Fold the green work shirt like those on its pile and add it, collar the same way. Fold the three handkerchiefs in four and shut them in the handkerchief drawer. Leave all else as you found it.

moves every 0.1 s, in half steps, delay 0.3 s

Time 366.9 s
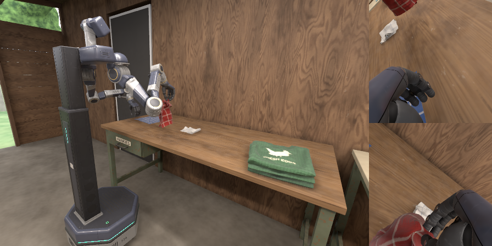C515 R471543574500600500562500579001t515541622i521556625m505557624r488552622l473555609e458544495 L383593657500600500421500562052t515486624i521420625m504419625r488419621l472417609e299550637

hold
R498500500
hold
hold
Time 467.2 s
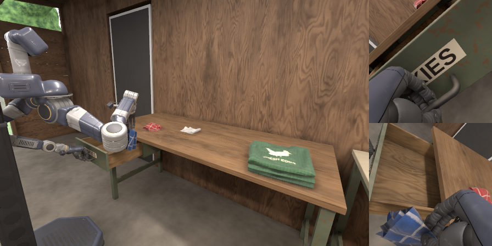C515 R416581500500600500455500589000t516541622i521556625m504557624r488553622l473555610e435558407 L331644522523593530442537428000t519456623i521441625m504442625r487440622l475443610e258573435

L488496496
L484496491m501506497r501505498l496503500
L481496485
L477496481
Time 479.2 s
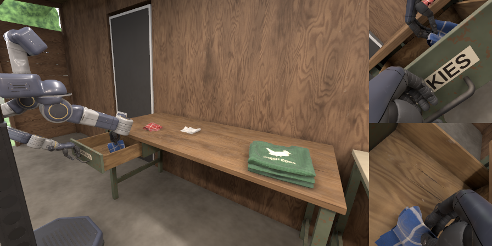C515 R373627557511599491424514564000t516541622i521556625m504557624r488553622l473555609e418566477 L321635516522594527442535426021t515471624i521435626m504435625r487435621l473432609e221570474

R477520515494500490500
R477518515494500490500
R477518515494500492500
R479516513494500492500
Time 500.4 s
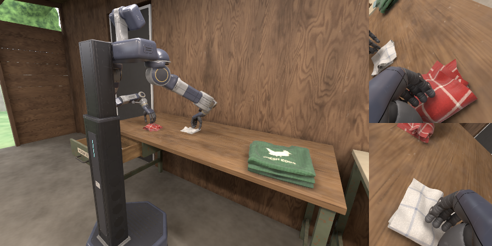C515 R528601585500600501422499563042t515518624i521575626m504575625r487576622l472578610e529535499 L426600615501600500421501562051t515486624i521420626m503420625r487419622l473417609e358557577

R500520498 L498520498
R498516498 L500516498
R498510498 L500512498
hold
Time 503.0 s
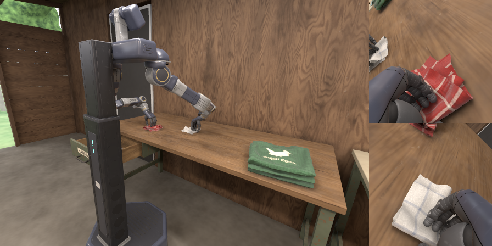C515 R527607586499600501422499563023t515529624i521567625m504567625r488564622l472566609e526537502 L428607613501600499421501562028t515474625i521431625m504431625r487433622l472430609e360559575

R498502498t500503499i500498500m500498500 L500502498t500495499r500504500l500504500
Li500503499m500501500
R498500498i500498500r500499500 Lt500497499i500503499m500501500
Rm500499500 Lm500501500r500502500l500501500
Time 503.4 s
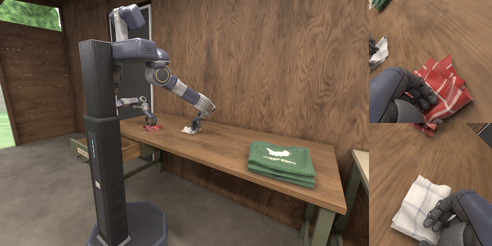C515 R527608586500600501422499563020t515531624i521565625m504567625r488562622l472564609e526537502 L429607613501600499421501562019t515468624i521434625m504434625r487437622l473436609e360559575

Rt500502500i500498500l500499500
Rm500499500
Rr500499500
Ri500498499m500499500l500499500
Rt500502500m500499500r500499500
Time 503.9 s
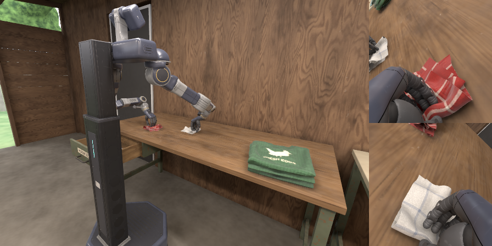C515 R527607586500600501422499563015t515534623i521564625m504565625r488561621l472562609e526537502 L429607613501600500421501562015t516466623i521437624m504435625r487439622l473438609e360559575

Rm500499500r500499500
hold
Rm500499500l500499500
Rt501504499i500497500m500498500r500499500 Lt500497499i500502500m500501500
R498500500 L500502498t500496499
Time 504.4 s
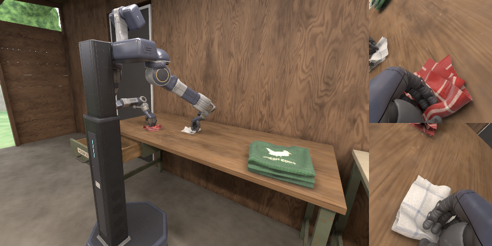C515 R527608586500600501422499563013t515535623i521562624m504563625r488559621l472561609e526537502 L429607613501600500421501562015t516466623i521437624m504436625r487439622l473438609e360559575

R496500500t500504499 Li500502500
Rt500504499i499497500m500498500r500499500l501499500 L500502496i500502500m500501500l500501500
R496502500t500504499 L500502496t500497500
Rt501505499i500497499r500499500l500498500 L500502496r500501500
R498502500i500497499m500499500r500498500 L502502496t500496499i500502499m500501500r500502500l500501500
R496502500m500499500
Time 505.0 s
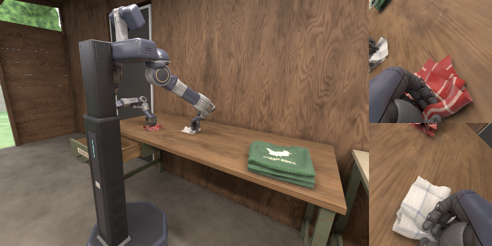C515 R526607586500600501422499563010t515536623i521561625m504562625r488558621l472560609e526537502 L429607612501600500421501562012t516464623i521439625m504437624r487440622l473438609e360559575

Ri500496499 Li500502500m500501500l500501500
R496502500t500505499m500499500 L500502496
Rl500499500
Rm500499500 L500502498l500501500
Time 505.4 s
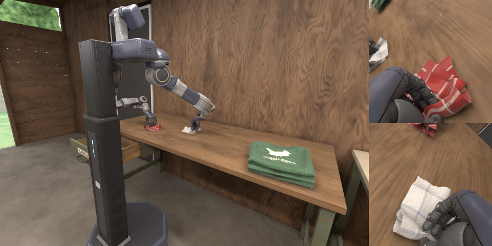C515 R526607587500600501422499563008t515537623i521560625m504560625r488556621l472559609e526537502 L430608612501600500421501562009t515463623i521440624m504438624r487441622l473439609e360559575

Rt500505499m500499500r500499500 Lt500497500r500501500
Ri500497500m500499500l500499500
Lt500496499m500501500
Ri500496499m500498500r500499500l501499500 Li500501500r500501500l500501500
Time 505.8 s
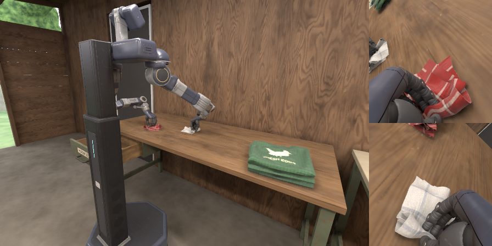C515 R525607587500600501422499563005t516540623i521559625m504559625r488556621l472558609e526538502 L430607612501600500421501562008t515463623i521441624m504439624r487442622l473440609e360559575

R500502498t500505499i500496499r500498500l501499500 L500502498
Rl500499500
Ri499496499l500499500 Lt501496499
Rt500505498i499495499m500498500r500499500l500498500 Li500501500
hold
Rt500505498r500499500 Lr500501500
Rr500499500
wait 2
Rt500508497i500494498m500498499 L500500498t501493498i500503499m500502500
R502500498
L498498498t501493498l500501500
R500498498t500508497 Lr500501500
R500496498 L500496498t500494498m500501500
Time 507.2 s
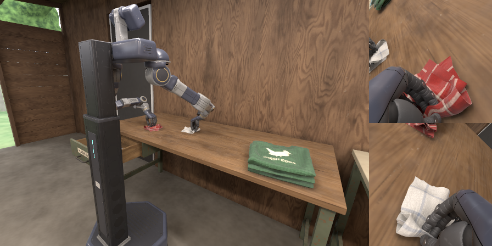C515 R525607587500600501422499563001t516541623i521557625m504556625r488553622l473554609e526537502 L430607612501600500421501562005t516461623i521442624m504441624r487443622l473441609e360559575

R500494498e504490504 L500492498i500503499
R500490498 L500490498r500501499
R500486498 L498488498
R498482498 L498482498
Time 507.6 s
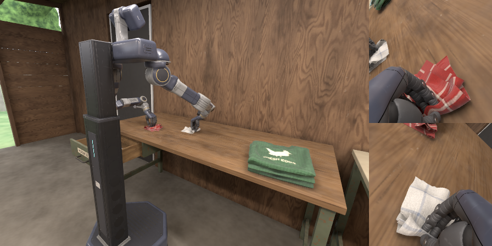C515 R526607587500600501422499563000t516541623i521557625m504556625r488553622l473554609e527537502 L430607612501600500421501562002t516459622i521442624m504442624r487443622l473442609e360559575

R498476496 L500476498
R500472496 L500472498i499503499
R500470498 L500470498l500501500
R498480498 L500480498m500501500
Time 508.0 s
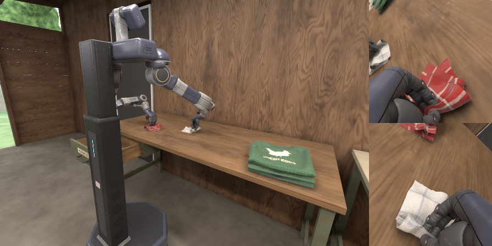C515 R526603587500600501422499563000t516541623i521557625m504556625r488553622l473554609e528535501 L430603612501600500421501562001t516458622i521443624m504442624r487444621l473442609e359558576

hold
R500498498 Lt501496499r501501500
hold
R498494498 L498496498
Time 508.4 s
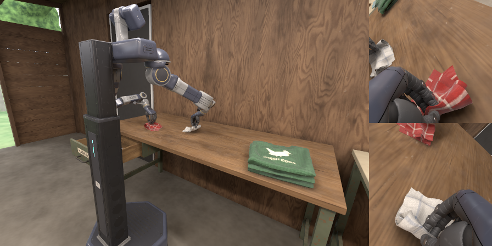C515 R526599587500600501422499563000t516541623i521557625m504556625r488553622l473554609e529534500 L430599612501600500421501562001t515458622i520443624m504442624r487444622l473443609e359558577

R498480500 L500480496t501495499r500501500
R498464500 L502462496
R498454498 L502454496m500501500e495484520
R496454494 L502454496i500504499r500502500l499501500
R494452488e516480491 L502454494m500502500
R495450480e519478483 L504452492t501495498i500505499
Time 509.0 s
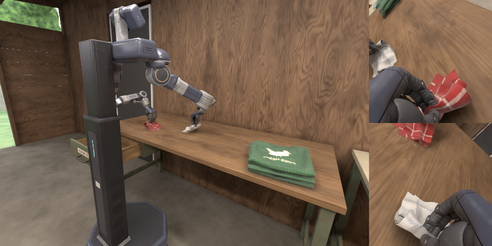C515 R525594587500600501422499563000t516541623i521557625m504556625r488553622l473554609e531532499 L430594612501600500421501562001t516458623i520442624m504442624r488445622l473443609e358556579

R493448470e519482473 L506452492l500501500
R494448460 L508454490t500494498m500502499
R494452448 L510456490r500501500
R492456438 L510458490
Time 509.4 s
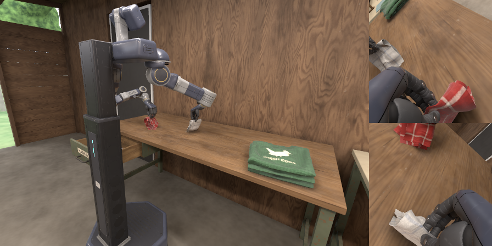C515 R524582583500600501422500563000t516541623i521557625m504556625r488553622l473554609e535528493 L431582611501600500421501562001t516459623i521443625m504443625r488446622l472444609e358553582

R493462428 L512464488i500505499
R495470420e511496430 L515470487
R497478410e505498422 L515476487t501493498l500501500
R500484404e497504416 L514482489m500502499r500501500
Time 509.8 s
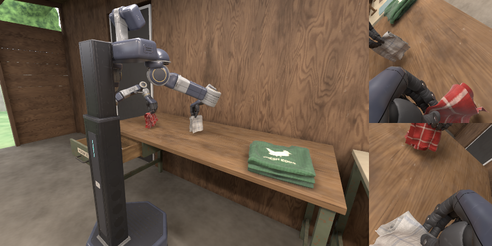C515 R523573572500600501422499563000t516541623i521557625m504556625r488553622l473554609e538527480 L433574609501600500421501562001t515459623i521443625m504443625r488446622l472445609e359551585

R500490398498498502500e487510411 L516486489i500505498
R500494404e483510417 L516488489t501492497
R498498440 L510492492m500503499r500501499
hold
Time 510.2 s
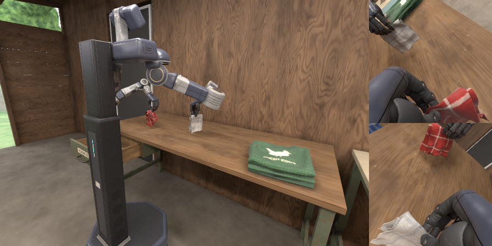C515 R523568550500600501422499562000t516541623i521557625m504556625r488553622l473554609e537528460 L437569606501600500421501562001t516459623i521444625m504443625r488447622l472446609e361549587

R498500500
hold
hold
hold
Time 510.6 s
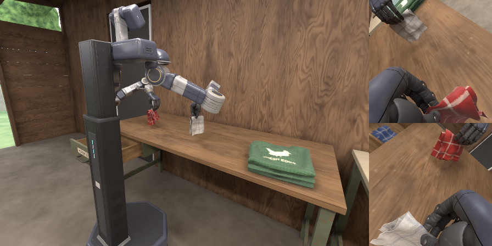C515 R523568542499600500422499562000t516541623i521557625m504556625r488553622l473554609e535529453 L439568605501600500421501562000t516459623i521443625m504443625r487447621l472446609e362549588

L498498496
hold
L496500498
hold
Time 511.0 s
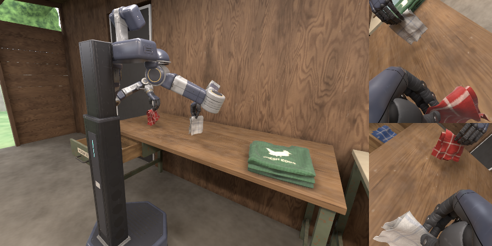C515 R522568542499600500422499562000t516541623i521557625m504556625r488553622l473554609e535529454 L439568605501600500421501562000t516459623i521443625m504443625r487447621l472446609e362549588

hold
hold
hold
hold
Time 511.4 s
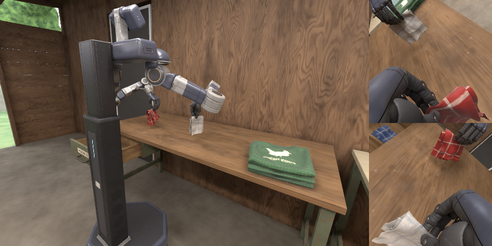C515 R522568542499600500422499562000t516541623i521557625m504556625r488553622l473554609e535529454 L439568605501600500421501562000t516459623i521443625m504443625r487447621l472446609e361549588

hold
B499500500
B491501500
B479502499
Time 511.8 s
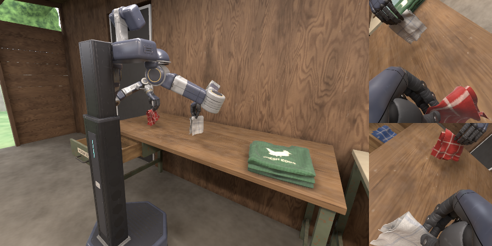C515 R523568542499600500422499562000t516541623i521557625m504556625r488553622l473554609e535529454 L439568605501600500421501562000t516459623i521443625m504443625r487447621l472446609e361549588

L494496494 B466504499
R490492490502500498500 B455505499
B447506498
R496498498 B442507498
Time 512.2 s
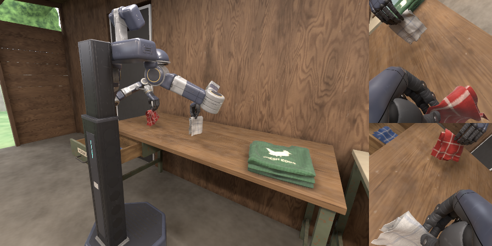C515 R519569538499600500422499562000t516541623i521557625m504556625r488553622l473554609e529529447 L435569602500600499422501562000t516459623i521443625m504443625r487447621l472446609e356549582

B439507498
B439506498
B443506498
B449506499
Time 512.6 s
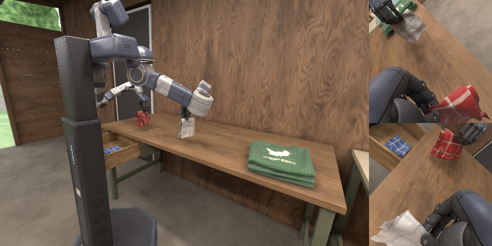C515 R499568517500600501422499563000t516541623i521557625m504556625r488553622l473554609e511529428 L416568581501600500422501562000t516459623i521443625m504443625r487447621l472446609e338549564

B457505499
B467504499
B479502499
B491501500
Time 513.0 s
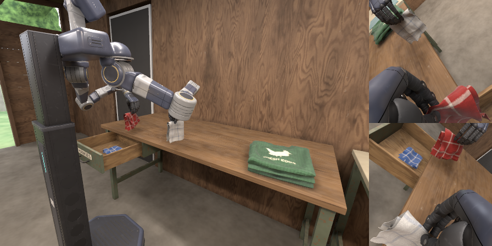C515 R484568501500600501422499563000t516541623i521557625m504556625r488553622l473554609e495529412 L401568566501600500422501563000t516459623i521443625m504443625r487447621l472446609e323549548

B497504500
B495512500
B488522500
B482530500
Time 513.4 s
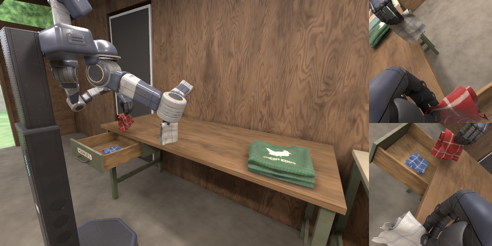C515 R478568496500600501422499563000t516541623i521557625m504556625r488553622l473554609e490529408 L395568560501600500422501563000t516459623i521443625m504443625r487447621l472446609e318549545

B478538500
B475544499
B472549499
B470553500
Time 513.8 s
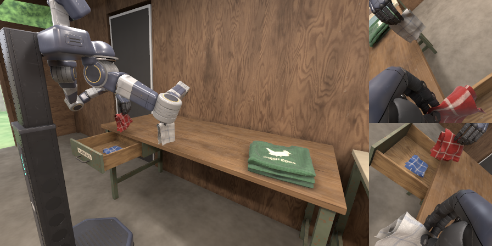C515 R464568499500600501422499563000t516541623i521557625m504556625r488553622l473554609e476529410 L381568563501600500422500563000t516459623i521443625m504443625r487447621l472446609e304549547

B469556500
B468558499
B467558499
B468557500
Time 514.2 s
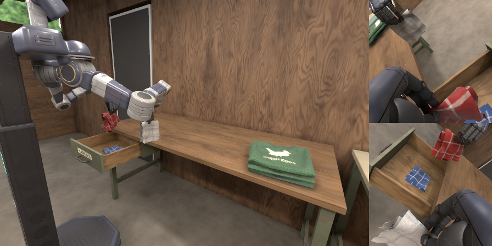C515 R442568502499600500423499563000t516541623i521557625m504556625r488553622l473554609e450529414 L359568567500600500422500563000t516459623i521443625m504443625r487447621l472446609e278549552

B469554500
B471551500
B474546499
B478540499
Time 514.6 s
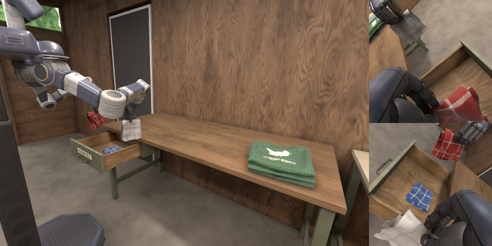C515 R409568508500600500423500563000t516541623i521557625m504556625r488553622l473554609e421529419 L327568573501600500422501563000t516459623i521443625m504443625r487447621l472446609e250549556

B482533500
B486525500
B491516500
B496507500
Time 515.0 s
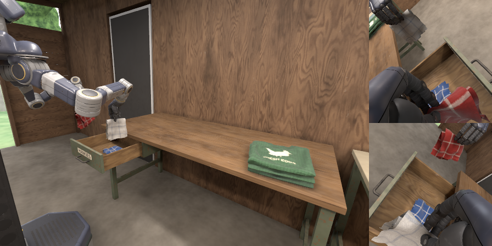C515 R391568511500600500423500563000t516541623i521557625m504556625r488553622l473554609e401529423 L308568576501600500423501563000t516459623i521443625m504443625r487447621l472446609e229549560

hold
hold
hold
hold
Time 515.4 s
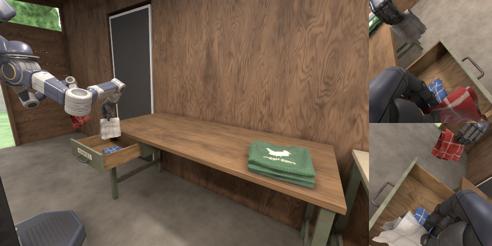C515 R384568512500600500423500563000t516541623i521557625m504556625r488553622l473554609e396529423 L301568577501600500423501563000t516459623i521443625m504443625r487447621l472446609e225549561

hold
hold
hold
hold
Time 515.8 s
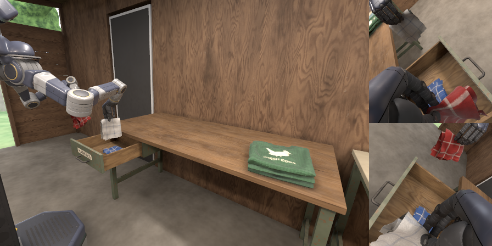C515 R385568512500600500423499563000t516541623i521557625m504556625r488553622l473554609e396529423 L302568577501600500423501563000t516459623i521443625m504443625r487447621l472446609e224549561

hold
hold
hold
L515514487
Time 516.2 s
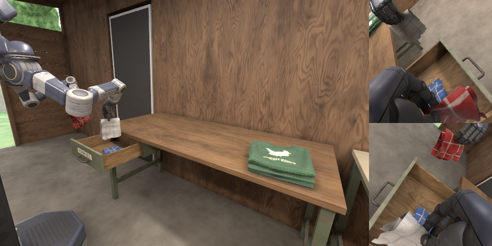C515 R385568512500600500423499563000t516541623i521557625m504556625r488553622l473554609e396529423 L302568577501600500423501563000t516459623i521443625m504443625r487447621l472446609e224549561

L533528475500498500500
L541536472
L539538471
L533544475
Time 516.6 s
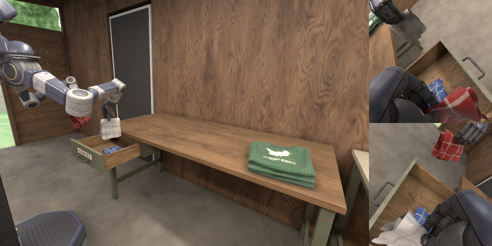C515 R384568512500600500423500563000t516541623i521557625m504556625r488553622l473554609e396529423 L304570575501600500422501563000t516459623i521443625m504443625r487447621l472446609e226551560

L527550479
L523554483
L519556485e509514486
L514558489
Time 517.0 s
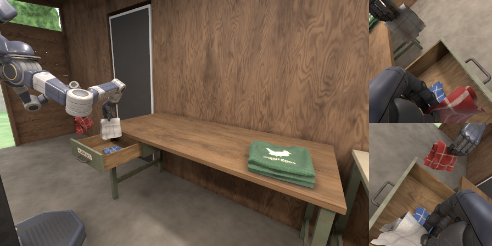C515 R385568512500600500423499563000t516541623i521557625m504556625r488553622l473554609e396529423 L313580570500600500422500563000t516459623i521443625m504443625r487447621l472446609e230555557

L510556492
L508554492
L504550494
L500548496
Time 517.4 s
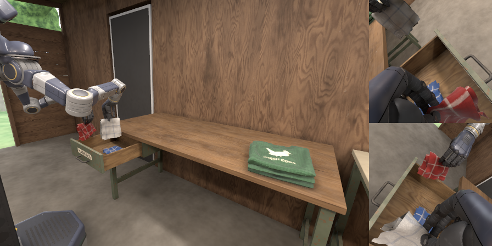C515 R385568512500600500423499563000t516541623i521557625m504556625r488553622l473554609e396529423 L317594567500600500422501563000t516459623i521443625m504443625r487447621l472446609e232559553

L500546498
L500550498
L502552496
L504538494
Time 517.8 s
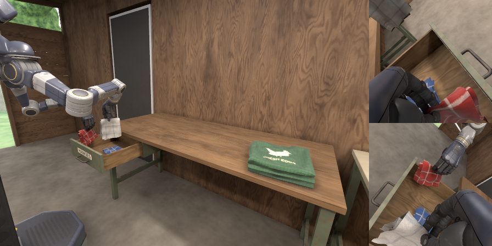C515 R385568512500600500423499563000t516541623i521557625m504556625r488553622l473554609e396529423 L318604566500600499422501563000t516459623i521443625m504443625r487447621l472446609e233562549

L504524494e504500500
L504518494e504498504
L506518492
L508518490
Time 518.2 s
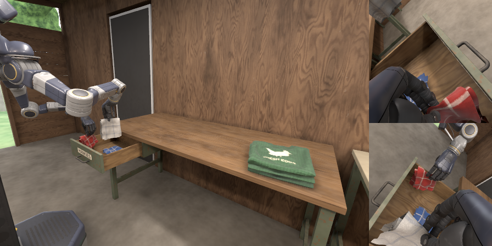C515 R385568512500600500423499563000t516541623i521557625m504556625r488553622l473554609e396529423 L319614565500600499422501563000t516459623i521443625m504443625r487447621l472446609e234563547

L510518490502500502500
L512518488504500504500
L515518487504500504500
L515520485504500506500
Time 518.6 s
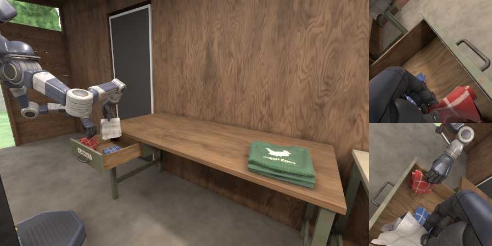C515 R385568512500600500423499563000t516541623i521557625m504556625r488553622l473554609e396529423 L321618564500600500422500563000t516459623i521443625m504443625r487447621l472446609e236564547

L517520483506500506500
L519520483508500506500
L521520483508500508500
L521520483508500508500
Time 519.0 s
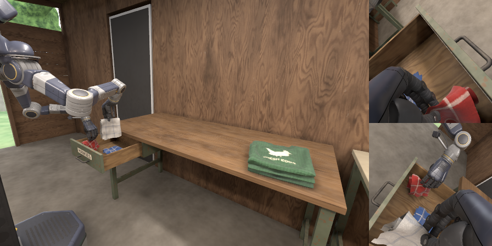C515 R385568512500600500423499563000t516541623i521557625m504556625r488553622l473554609e396529423 L325623561495600504422494563000t516459623i521443625m504443625r487447621l472446609e239564548

L521520483508500508500
L519520481508500508500
L519520481508500508500
L519520483508500508500
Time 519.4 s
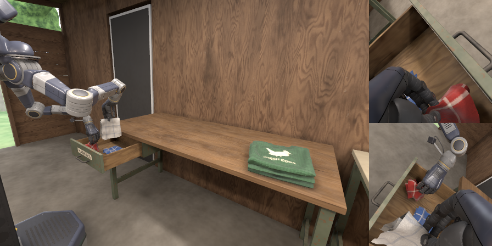C515 R385568512500600500423499563000t516541623i521557625m504556625r488553622l473554609e396529423 L329628557488599509423485562000t516459623i521443625m504443625r487447621l472446609e245564549

L519520485508500508500
L519520485508500508500
L519520483508500508500
L517518485508498508500
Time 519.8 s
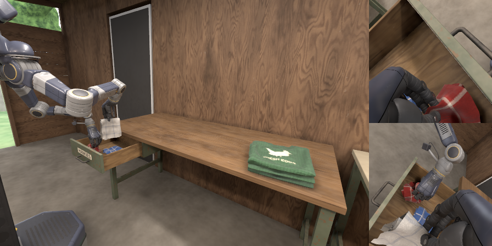C515 R385568512500600500423499563000t516541623i521557625m504556625r488553622l473554609e396529423 L333632554482597514424477561000t516459623i521443625m504443625r487447621l472446609e251563551

L515516487508500508500
L515516485506500508500
L517514485506500506500
L517514487506500506500
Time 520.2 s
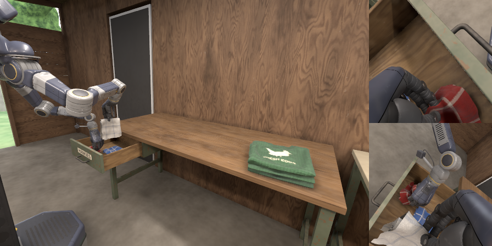C515 R385568512500600500423499563000t516541623i521557625m504556625r488553622l473554609e396529423 L337637551475595520426468559000t516459623i521443625m504443625r487448621l472446609e259561552

L515514487506500506500
L513512486504500506500
L512510488504500504500
L506506492
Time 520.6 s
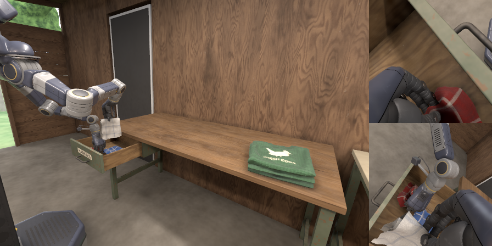C515 R385568512500600500423499563000t516541623i521557625m504556625r488553622l473554609e396529423 L341640548470592524428461558001t516459623i521443625m504443625r487448621l472446609e267560551

L500502496502500500500
hold
hold
hold
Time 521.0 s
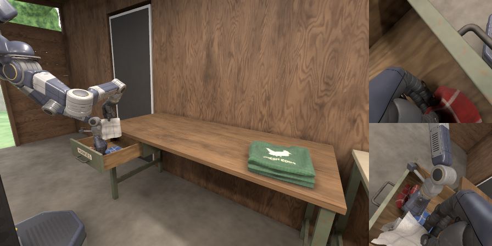C515 R385568512500600500423499563000t516541623i521557625m504556625r488553622l473554609e396529423 L343642546467591526429458557001t516459623i521443625m504443625r487448621l472446609e271559550

hold
L498500500
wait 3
L494484504496500496500e486498511
L490468508492500490500
L488460510490500488500
